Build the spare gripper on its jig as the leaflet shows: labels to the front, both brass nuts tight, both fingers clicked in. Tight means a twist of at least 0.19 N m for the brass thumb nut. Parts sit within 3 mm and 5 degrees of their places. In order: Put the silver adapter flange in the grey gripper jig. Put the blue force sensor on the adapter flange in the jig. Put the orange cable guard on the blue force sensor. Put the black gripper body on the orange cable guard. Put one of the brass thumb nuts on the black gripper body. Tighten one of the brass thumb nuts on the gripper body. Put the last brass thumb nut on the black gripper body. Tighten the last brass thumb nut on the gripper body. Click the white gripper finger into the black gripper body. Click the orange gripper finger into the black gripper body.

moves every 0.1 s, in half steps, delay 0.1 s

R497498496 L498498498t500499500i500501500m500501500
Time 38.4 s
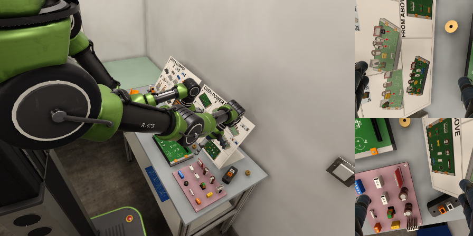C540 R552676405500600500593500538126t500425646i512574647m488574647e509594355 L535676455545588518419548467126t500575645i512426647m488426647e444624418

L491502505505510503500t500495500i500505500m500505500
L478508519510524511500
L455518541519550522500t500495500i500505500m500505500
L432528564527580533500t500498500i500501500m500501500
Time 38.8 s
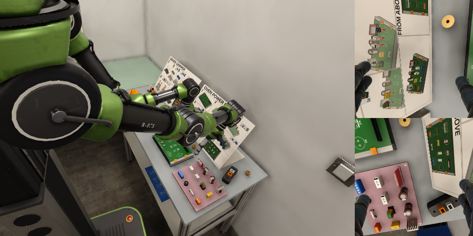C540 R552677405500600500593500538126t500425646i512574647m488574647e509594355 L533677457543589518415546474123t500571646i512431647m488431647e444624418

L411538583532604540500t500492502i500506501m500506501
L400542595533618544500t500499500i500501500m500501500
L395544598531624544500t500493502i500506502m500506502
L395544600527628545500t500502500i500499500m500499500
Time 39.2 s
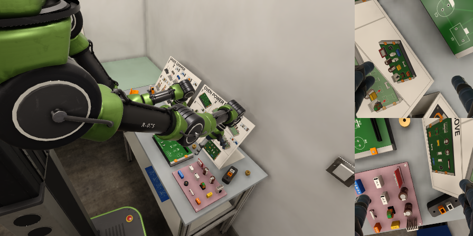C540 R552677405500600500593500538126t500425646i512574647m488574647e509594355 L520683470533594511409528532114t500566647i512434647m488434647e441625419

L393546600522630541500t500495501i500504501m500504501
L393546600518632538500t500490501i500508501m500508501
L393546600513632535500t500487502i500510502m500510502
L395544598508632531500t500490501i500508501m500508501
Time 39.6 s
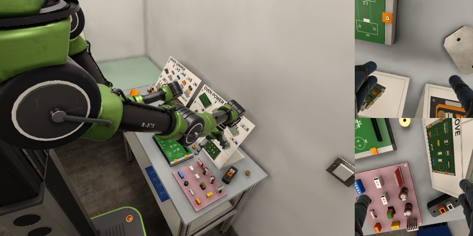C540 R552677405500600500593500538126t500425646i512574647m488574647e509594355 L503691486516599503452505587102t500559648i512440648m488440648e433627419

L409538588506616525500t500510498i500493498m500493498
L427530571503592520500t500513497
L454518549502562512500
L475508526
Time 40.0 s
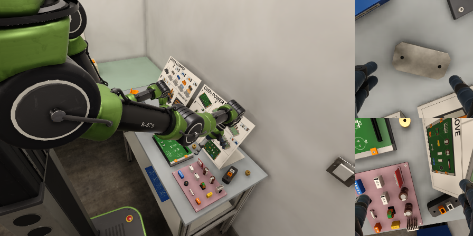C540 R552676405500600500593500538126t500425646i512574647m488574647e509594355 L488697499501600498511502599110t500564647i512437647m488437647e427628420

hold
hold
Li500499500m500499500
hold
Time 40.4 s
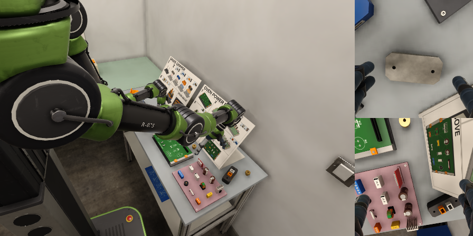C540 R552677405500600500593500538126t500425646i512574647m488574647e509594355 L487698502500600499521501598115t500567646i512435647m488435647e427628421

hold
hold
L497496496
L497496494
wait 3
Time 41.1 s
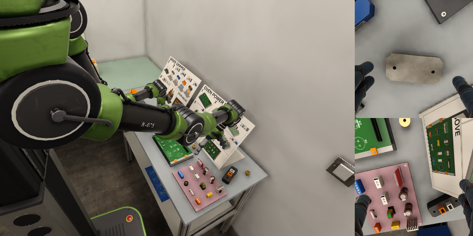C540 R552677405500600500593500538126t500425646i512574647m488574647e509594355 L486698502500600499521501598116t500567646i512434647m488434647e426628420

L500510498500502500500
L502524498
L502536498
L502542498500502500500
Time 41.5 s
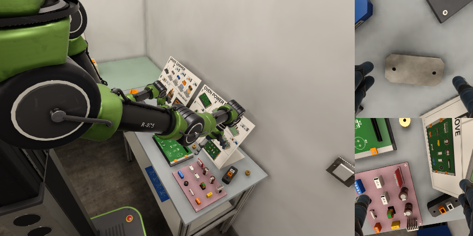C540 R552677405500600500593500538126t500425646i512574647m488574647e509594355 L486700501500600499521501598116t500567646i512434647m488434647e426628421

L502536498
L499528496
hold
hold
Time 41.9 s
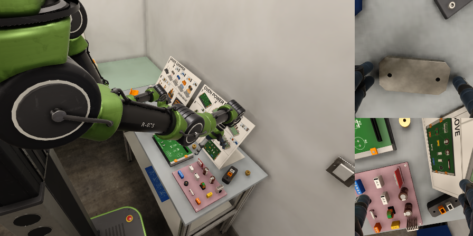C540 R552677405500600500593500538126t500425646i512574647m488574647e509594355 L487706501500600498522502597116t500567646i512434647m488434647e428627422

hold
Lt500496500i500504500m500504500
Lt500489500i500511500m500511500
Lt500497501i500502501m500502501
Lt500493501i500505501m500505501
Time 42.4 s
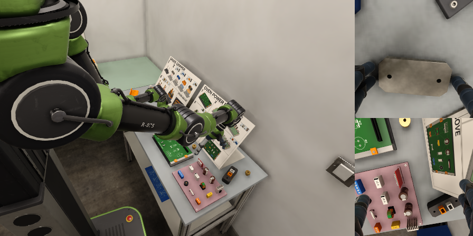C540 R552677405500600500593500538126t500425646i512574647m488574647e509594355 L487707501500600499522501597108t500563646i512438647m488438647e428627422

L500498498t500491501i500506501m500506501
hold
hold
Li500506500m500506500
Lt500492500
Lt500491501
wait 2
L498488498
L497474496
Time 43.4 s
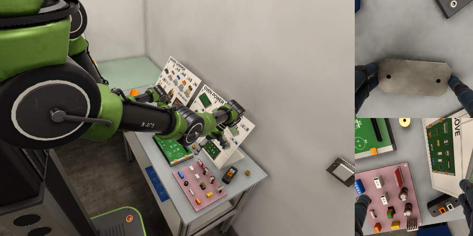C540 R552677405500600500593500538126t500425646i512574647m488574647e509594355 L487707501500600499522501598100t500558646i512441647m488442647e428627422

L500450498
L500430498
L500414498
L498408498
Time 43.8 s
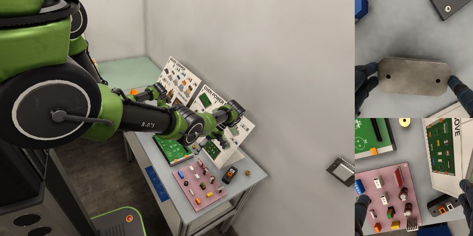C540 R552677405500600500593500538126t500425646i512574647m488574647e509594355 L487701501500600499522501597099t500558646i512441647m488441647e427628421

L494408501500498500500
L487410506500492500500
L466416519500480500500
L442422533500468500500
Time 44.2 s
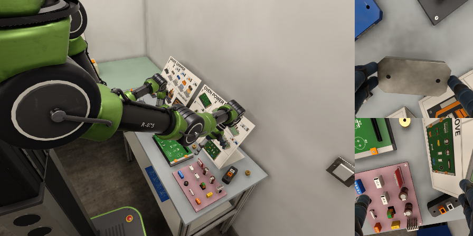C540 R552677405500600500593500538126t500425646i512574647m488574647e509594355 L486687502500600499521501598099t500558646i512441647m488441647e426628419

L414440551500452500500
L394458564500442500500
L383472571500434502500
L379478572500432502500
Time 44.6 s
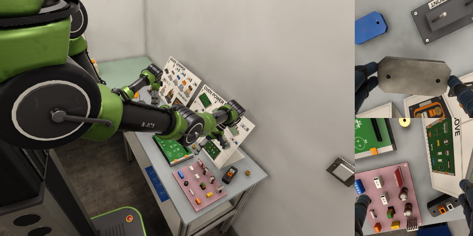C540 R552677405500600500593500538126t500425646i512574647m488574647e509594355 L475676509501600499498501600099t500558646i512441647m488441647e425628421

L387484569500436502500
L398488561500442502500
L424496545500456502500
L449502527502472502500
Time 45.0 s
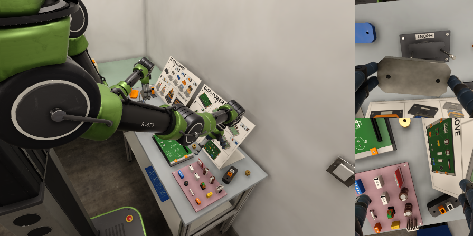C540 R552677405500600500593500538126t500425646i512574647m488574647e509594355 L456674520501600498463502593099t500558646i512441647m488441647e424627427

L471508512
L486508504502494500500
L496506501500498500500
L498502498
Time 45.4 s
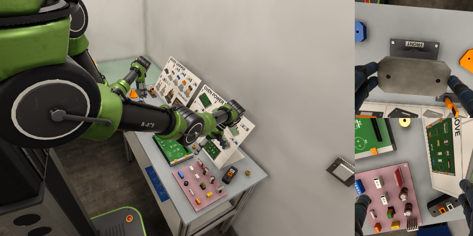C540 R552677405500600500593500538126t500425646i512574647m488574647e509594355 L450675524501600499452501588099t500558646i512441647m488441647e424626430

hold
hold
L499500496
L501502496
L503508493
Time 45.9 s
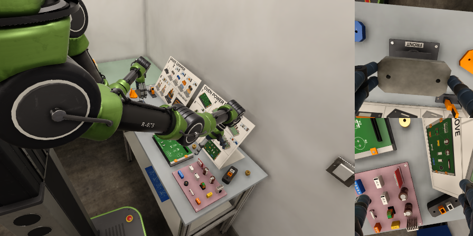C540 R552677405500600500593500538126t500425646i512574647m488574647e509594355 L449676525501600499452501587099t500558646i512441647m488441647e424626430

L503510495t500493501i500508501m500507501
L501510496
L500508498
L498506498
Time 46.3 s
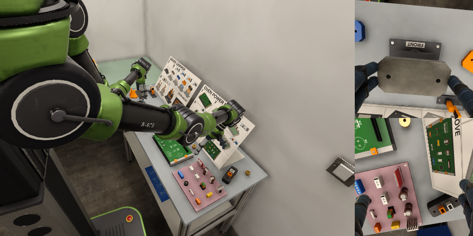C540 R552677405500600500593500538126t500425646i512574647m488574647e509594355 L450678524501600499452501588100t500558646i512441647m488441647e424626430

L497504496
hold
hold
hold
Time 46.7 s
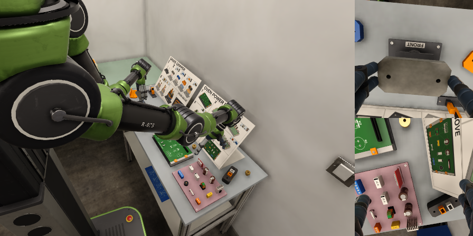C540 R552677405500600500593500538126t500425646i512574647m488574647e509594355 L450679524501600499452501588100t500558646i512441647m488441647e424626430

L500504498
L500514498
L500532498
L499546496
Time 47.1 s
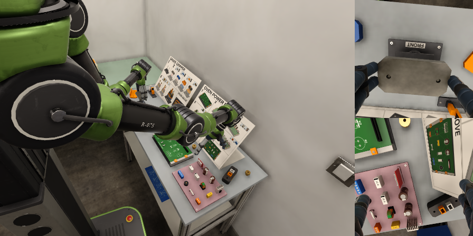C540 R552677405500600500593500538126t500425646i512574647m488574647e509594355 L450681524501600499452501587100t500558646i512441647m488441647e424626430

L497558496
L497562496502500498500
L497558496
L499550496
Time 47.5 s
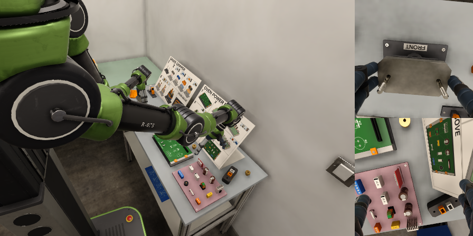C540 R552677405500600500593500538126t500425646i512574647m488574647e509594355 L450690524501600499452501587100t500558646i512441647m488441647e424626430

L500536498
L500522498t500494501i500505501m500505501
Lt500498500i500502500m500502500
Lt500501500i500499500m500499500
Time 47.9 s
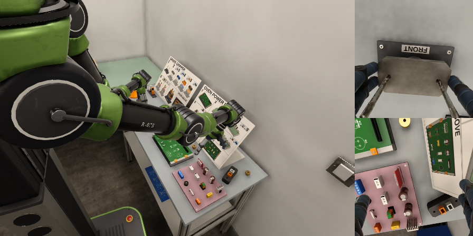C540 R552677405500600500593500538126t500425646i512574647m488574647e509594355 L450697524501600499452501588100t500558646i512441647m488441647e424626430

Lt500502500i500498500m500498500
Lt500503500i500496500m500496500
Lt500504500i500495500m500495500
Lt500506500i500495500m500495500
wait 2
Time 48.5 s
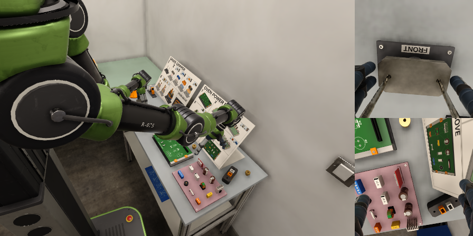C540 R552677405500600500593500538126t500425646i512574647m488574647e509594355 L450697524501600499452501588111t500564646i512436647m488436647e424626430

hold
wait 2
L497486496
L497470496
L498442498
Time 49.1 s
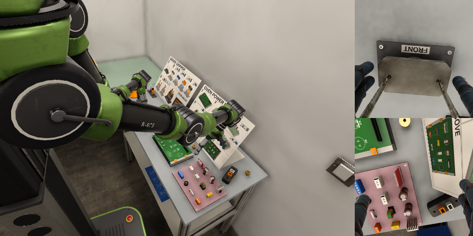C540 R552677405500600500593500538126t500425646i512574647m488574647e509594355 L450696524501600499452501588115t500567646i512434647m488434647e424626430

L500418498
L499398496
L501394490
L505410465t500496501i500503501m500503501
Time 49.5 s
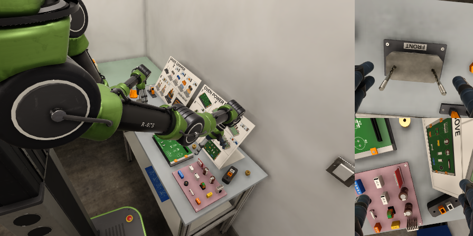C540 R552677405500600500593500538126t500425646i512574647m488574647e509594355 L450685524501600500452501587115t500567646i512434647m488434647e424626429

L511436436t500500499i500499500m500499500
L517480409498502502500t500497501i500502501m500502501
L519520392t500501499i500500499m500500499
L520550384498504500500t500501500
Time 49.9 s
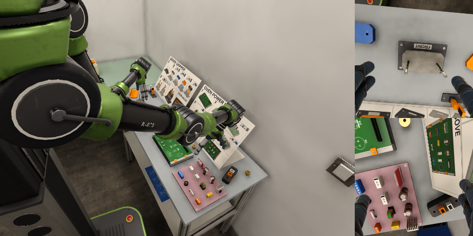C540 R552677405500600500593500538126t500425646i512574647m488574647e509593355 L452674516501600500452501588113t500565646i512435647m488435647e422628423

L522562382
L522566384500504500500i500499500
L522568384
L520566384500504500500
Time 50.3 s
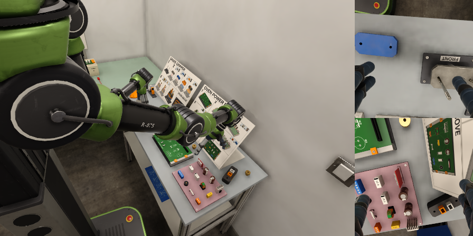C540 R552676405500600500593500538126t500425646i512574647m488574647e509593355 L456683498501600499453501589114t500566645i512435646m488436646e416630410

L518562388
L515552409
L510538432
L507522461
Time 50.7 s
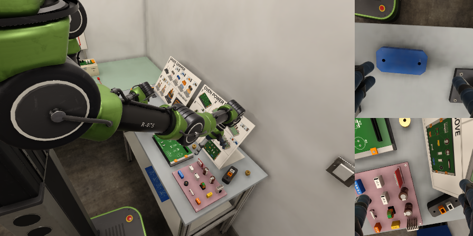C540 R552676405500600500593500538126t500425646i512574647m488574647e509593355 L459692482500600500455501589114t500566646i512435647m488435646e409630401

hold
hold
hold
hold
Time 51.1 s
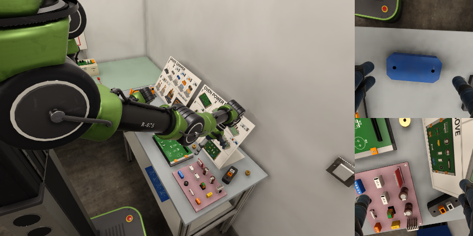C540 R552676405500600500593500538126t500425646i512574647m488574647e509593355 L460696476501600499455501589114t500566646i512435647m488435646e407630399

L498506498
L500516498
L500530498
L502540498
L500544498
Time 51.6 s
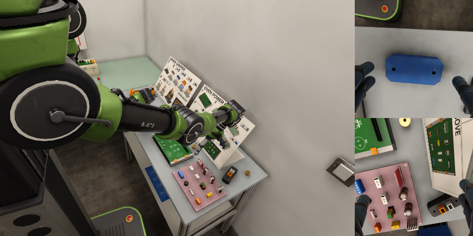C540 R552676405500600500593500538126t500425646i512574647m488574647e509593355 L460699476501600499455501589114t500566646i512435647m488435646e408630400

L500538498
L500528498
L500518498
hold
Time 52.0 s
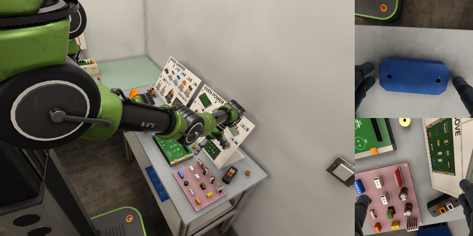C540 R552676405500600500593500538126t500425646i512574647m488574647e509593355 L461705476501600499455501589114t500566646i512435647m488435646e409630401

hold
hold
Lt500496500i500504500m500505500
Lt500489500i500511500m500506500
Lm500506500
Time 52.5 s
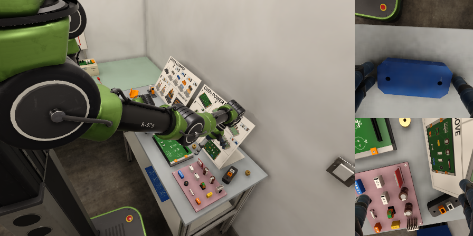C540 R552677405500600500593500538126t500425646i512574647m488574647e509593355 L461707476501600499455501589113t500566646i512435647m488436646e409630401

Lt500496500i500504500m500506500
Lm500502500
Lt500494501i500505501m500505501
Lt500488501i500510501m500508501
Lt500485501i500512501m500511501
Lm500510501
Lt500485501i500513501m500512501
hold
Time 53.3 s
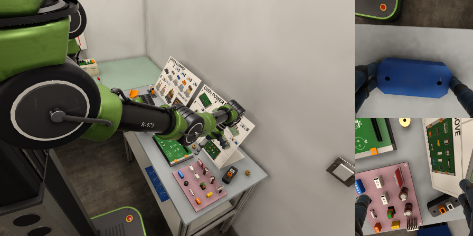C540 R552676405500600500593500538126t500425646i512574647m488574647e509593355 L461707476501600499455501589097t500557646i512443647m488443646e409630401

hold
R529504506516476482500t500508500i500492500m500492500 L498488498
R561506514527448464500t500512500i500488500m500488500 L502474498500498500500
R575500499526416456500t500511500i500489500m500489500 L514454498504484497500
R569488474512396458500t500510499i500490499m500490499 L532438495507466495500
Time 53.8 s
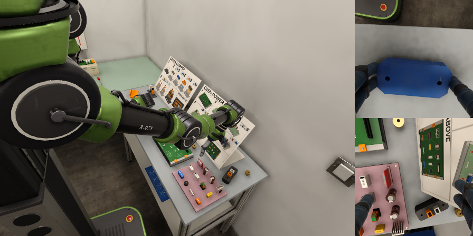C540 R558678407510599509585487551113t500434646i512564647m488564647e508596353 L461705476501600499454501589097t500557646i512443647m488443646e409630401

R551476448497384464500t500511500i500489500m500489500 L558436494510440488500
R535468432486382470500t500511500i500489500m500489500 L581442490512420484500
R514470429481406478500t500512500i500488500m500488500 L600450492511408476500
R498478430482436486500t500511500i500489500m500489500 L612454494510402470500
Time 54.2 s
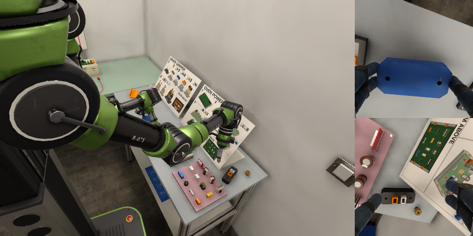C540 R567674400519596520535474590089t500446646i512552647m488552647e501606347 L470695475507600506428501569097t500557646i512443647m488443646e412630404

R480482414483452494500t500511500i500489500m500489500 L620454495507402463500
R467482394484452498500t500511500i500488500m500488500 L624454494504404457500
R458482373482448501500t500512500i500488500m500488500 L628454492497406454500
R452480363480444501500t500512500i500488500m500488500 L627454486491406451500
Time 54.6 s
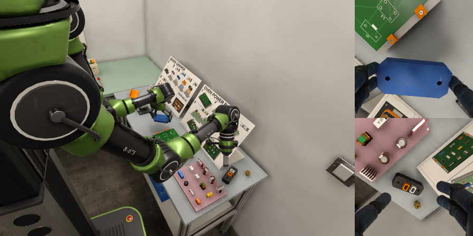C540 R565671386517597517504482598063t500459646i512539647m488539647e493615338 L491689475521596518404517522097t500557646i512443647m488443646e423629412

R450482360480444503500t500512500i500488500m500488500 L624456478483406450500
R450482360480444503500t500504499i500497499m500497499 L619458469475408453500
R448482360482444505500t500503500i500497500m500497500 L607460456466408458500
R450482360482442505500t500504499i500497499m500497499 L595462446458408464500
